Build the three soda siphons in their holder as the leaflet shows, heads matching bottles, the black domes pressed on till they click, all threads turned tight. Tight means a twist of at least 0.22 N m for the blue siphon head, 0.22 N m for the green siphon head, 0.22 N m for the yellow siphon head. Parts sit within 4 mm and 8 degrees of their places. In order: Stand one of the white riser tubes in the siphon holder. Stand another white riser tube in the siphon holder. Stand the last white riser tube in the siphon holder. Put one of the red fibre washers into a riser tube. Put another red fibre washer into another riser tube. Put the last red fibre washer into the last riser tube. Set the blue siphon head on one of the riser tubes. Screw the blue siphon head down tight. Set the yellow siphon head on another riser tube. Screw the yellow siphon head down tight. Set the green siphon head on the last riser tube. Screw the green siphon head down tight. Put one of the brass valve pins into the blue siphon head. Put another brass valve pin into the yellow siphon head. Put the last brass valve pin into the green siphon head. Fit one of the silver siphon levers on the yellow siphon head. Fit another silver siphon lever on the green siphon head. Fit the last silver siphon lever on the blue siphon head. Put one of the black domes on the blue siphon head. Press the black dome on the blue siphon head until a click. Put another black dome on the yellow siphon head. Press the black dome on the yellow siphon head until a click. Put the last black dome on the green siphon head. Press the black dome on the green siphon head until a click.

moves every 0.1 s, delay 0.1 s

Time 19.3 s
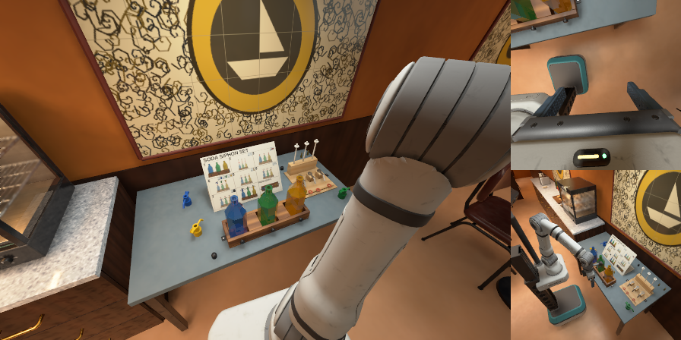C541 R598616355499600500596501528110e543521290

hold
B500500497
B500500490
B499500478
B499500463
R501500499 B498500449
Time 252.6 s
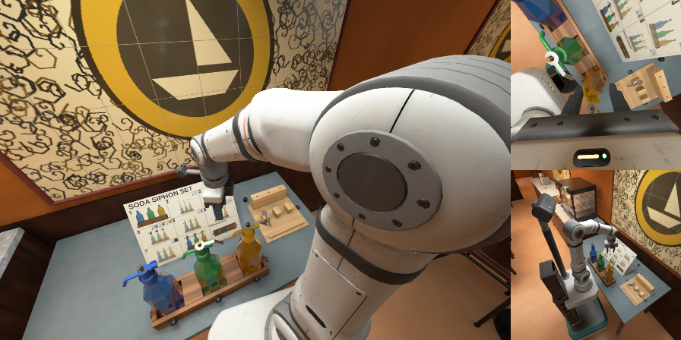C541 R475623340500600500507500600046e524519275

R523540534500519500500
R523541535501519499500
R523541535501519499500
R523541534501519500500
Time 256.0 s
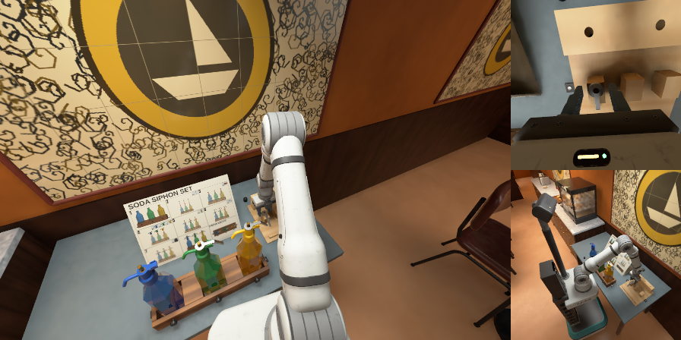C541 R511700395500600500591500542046e517559351

hold
hold
hold
hold
R500493500
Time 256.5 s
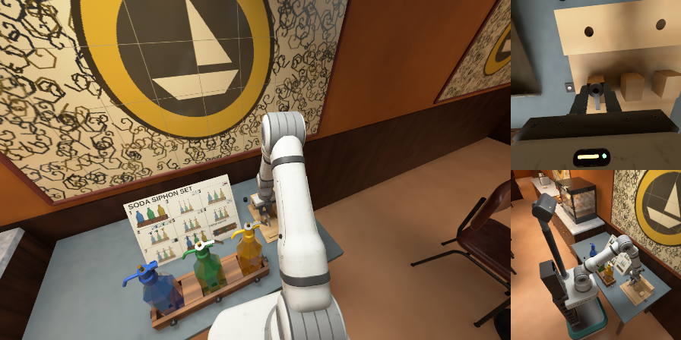C541 R511700395500600500591500542027e517559351

R500485499
R497475497500499500500
R493469494500497500500
R484467487500493500500
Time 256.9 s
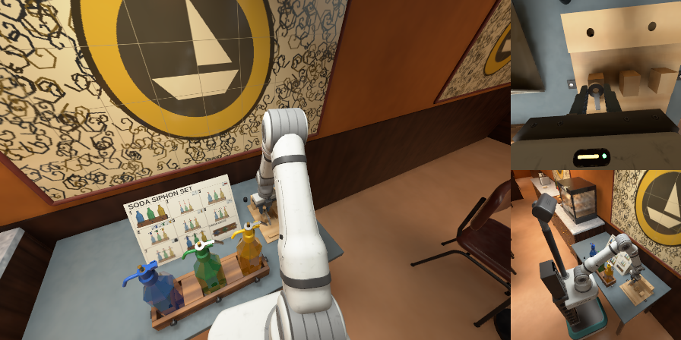C541 R511694394500600500591500542027e517554348

R475468481500488500500
R468468476500485500500
R465467473499484500500
R465467472499484500500
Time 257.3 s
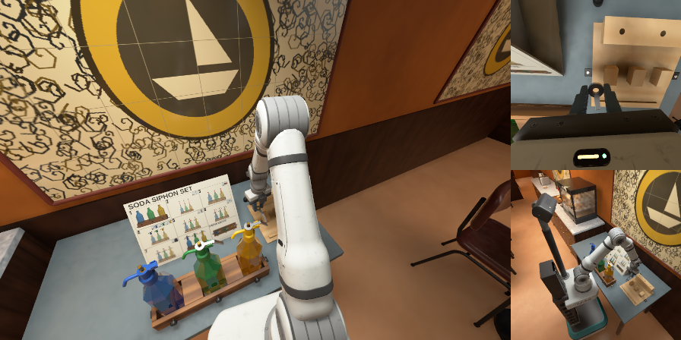C541 R502680387500600500583499556027e513544336

R465467472500484500500
R464467473500484501500
R464467473499484501500
R465467473499484500500
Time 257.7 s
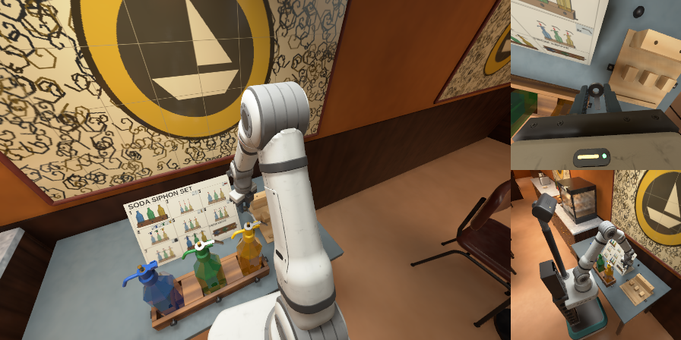C541 R487666375500600501567499574027e508534322

R465467473500484500500
R464467472500484500500
R464467473500484500500
R464467473499484500500
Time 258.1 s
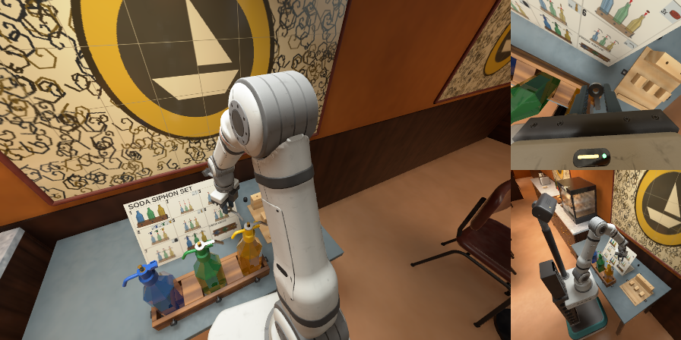C541 R472652364500600501548499588027e506528307

R465467473499484501500
R465467473500484501500
R464467473500484500500
R464467473499484500500
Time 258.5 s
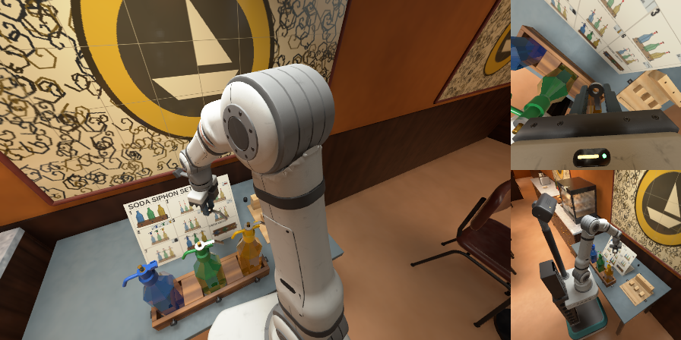C541 R457639352500600501526499596027e506524296

R464467473499484500500
R465468472500484500500
R466469470500484500500
R468474466499483500500
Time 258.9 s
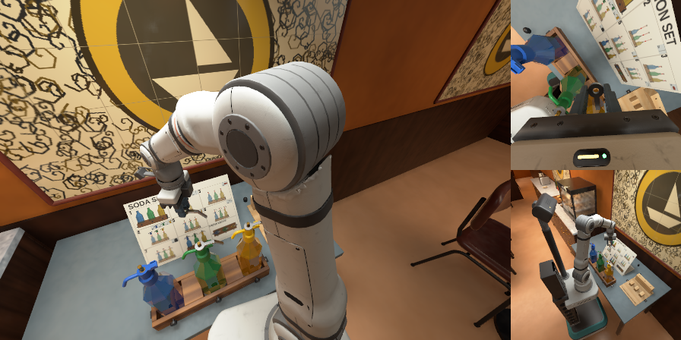C541 R442625341500600500503500600027e506522289

R471482460499482500500
R477492454500482501500
R482500450500483501500
R488507450499484500500
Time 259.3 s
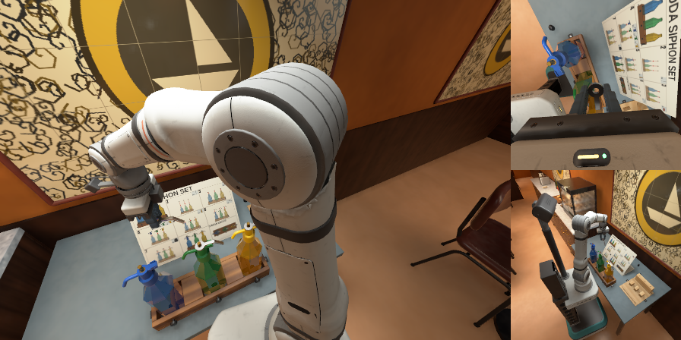C541 R430617324500600500477500597027e506521283

R492512454499486500500
R494514463500488500500
R497516473500491500500
R498517485499495500500
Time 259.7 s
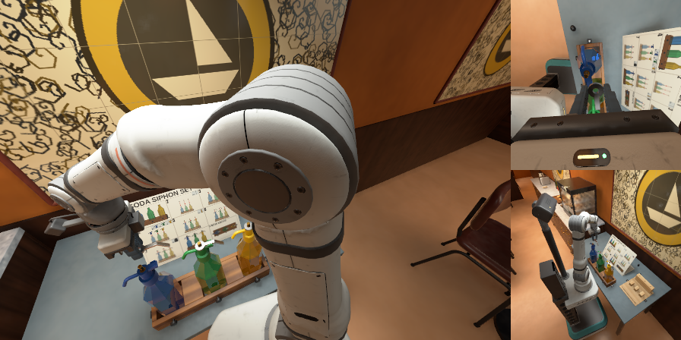C541 R426621305500600501457499590027e505521279

R499516493
R500510498
R500505499
R500501500
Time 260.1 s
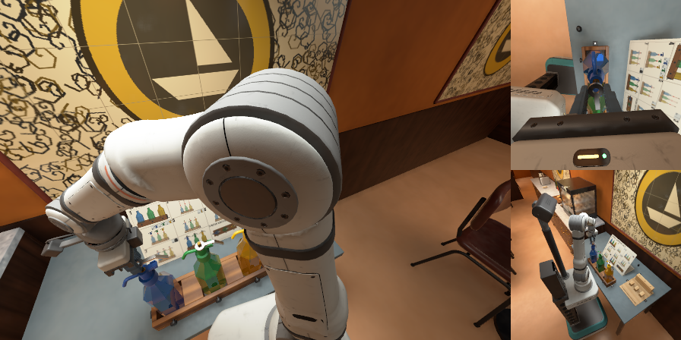C541 R425627301500600500453500588027e503522278

hold
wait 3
R500500500
R500502500
R500504500500501500500
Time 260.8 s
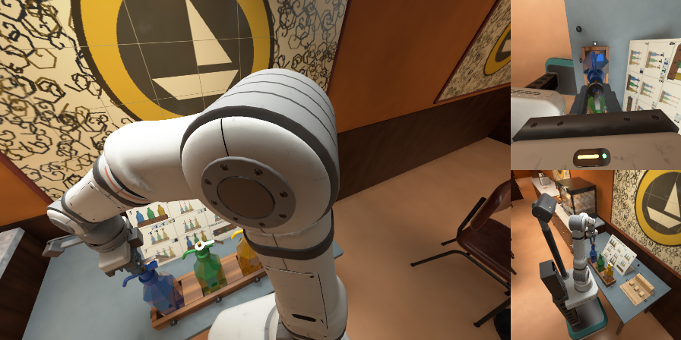C541 R425627301500600500453500588027e503522279

R499505500
R500505500
R500505500
R500505500
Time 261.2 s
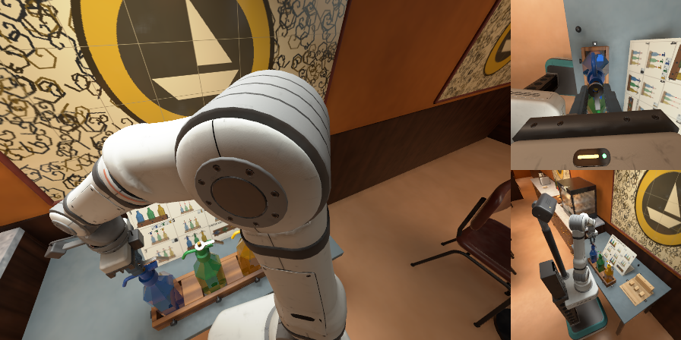C541 R425629301500600500454500589027e502522279

R500505500
R500505500
R500505500
R500506500
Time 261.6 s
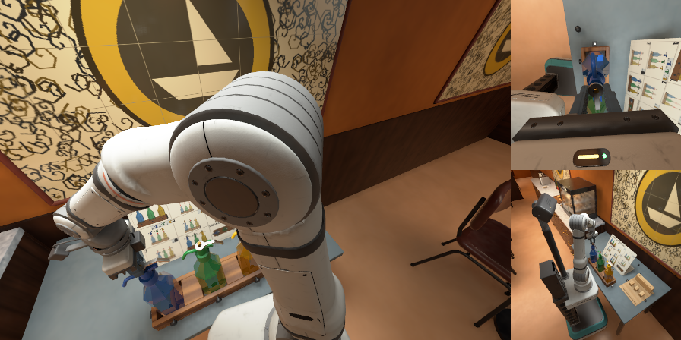C541 R425632301500600500454500589027e500522279

R500506500
R500505500
R500505500
R500504500
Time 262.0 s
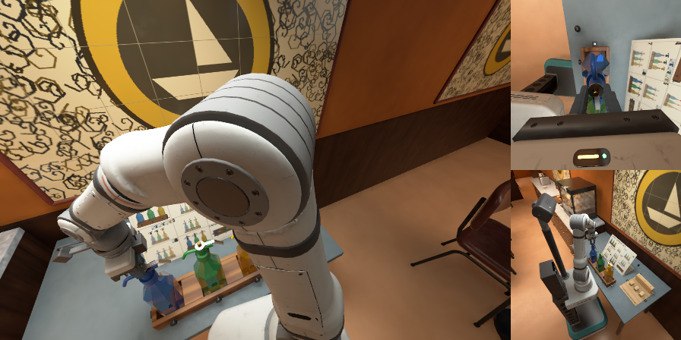C541 R425634301500600500454500589027e499523280

hold
hold
R500501500500500500515
hold
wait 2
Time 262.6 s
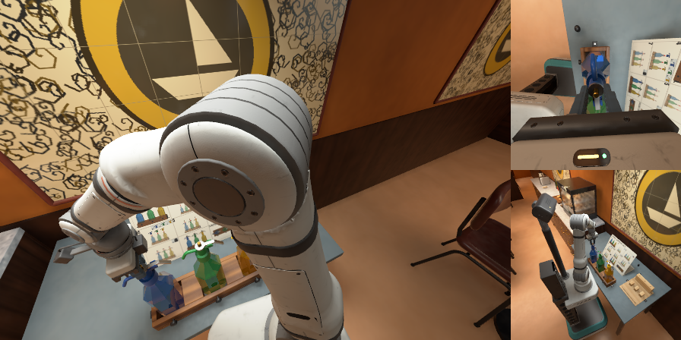C541 R425635301500600500454500589028e499523280

hold
hold
R500496500
R500490500
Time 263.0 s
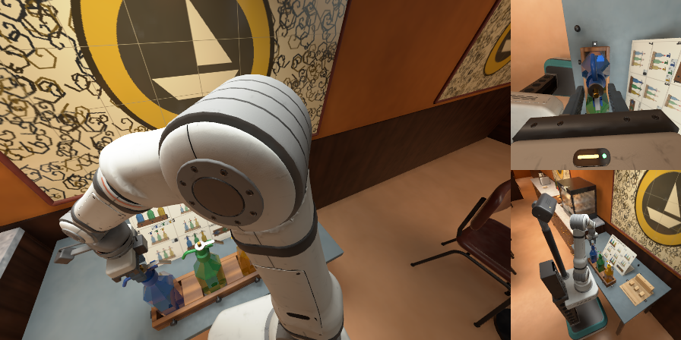C541 R425635301500600500454500589042e499523280

R499482497
R495475493500501500503
R490472486500502500500
R484475478500503500500
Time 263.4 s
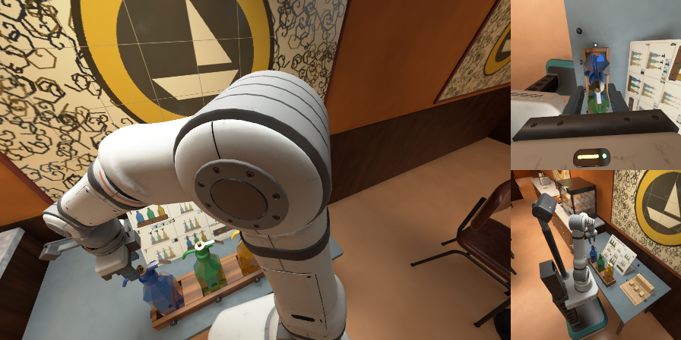C541 R424627299500600500455500589045e502522278

R479483471500504500500
R475492466500504500500
R474502465500504500500
R476510468500504500500
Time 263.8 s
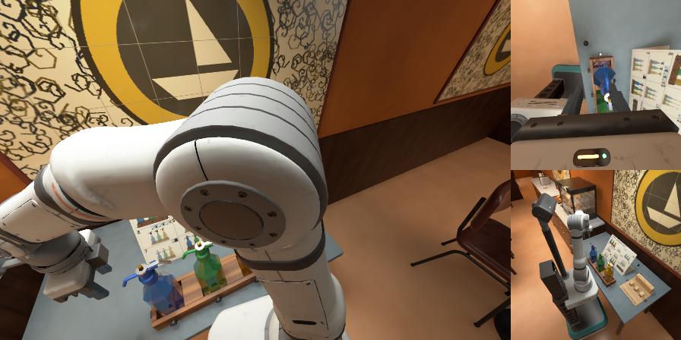C541 R415621286500600500460500592045e499522276

R481519475499504500500
R487529482499504501500
R491540488499504501500
R494548493500504500500
